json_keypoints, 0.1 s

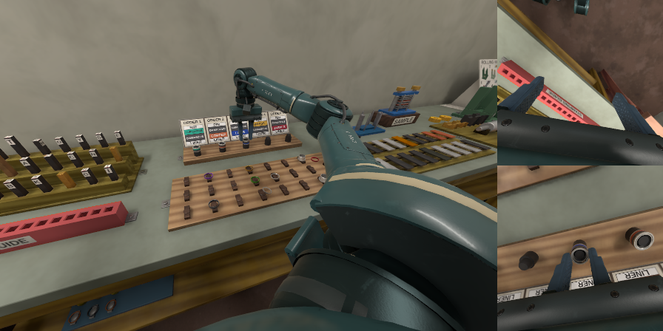R 506 -505 47, 0 0 -100, 51 86 0, 28. L 427 196 207, 0 0 -100, 0 100 0, 110. Base. Head -48 35. Camera 89 -65 333, 55 -60 -57, -74 -67 0
{"right": {"points": [505.9, -504.6, 166.6, 494.4, -525.2, 46.5, 518.6, -484.2, 46.6]}, "left": {"points": [427.2, 196.0, 327.1, 427.2, 260.9, 207.1, 427.4, 130.9, 207.1]}, "base": [0.0, 0.0, 0.000], "head": [-0.830, 0.611]}

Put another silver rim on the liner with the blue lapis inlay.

{"right": {"points": [506.1, -504.8, 164.6, 493.4, -527.5, 44.6, 520.1, -482.2, 44.7]}, "left": {"points": [427.1, 196.0, 327.1, 427.1, 261.0, 207.1, 427.4, 131.0, 207.1]}, "base": [-0.2, -0.1, 0.000]}
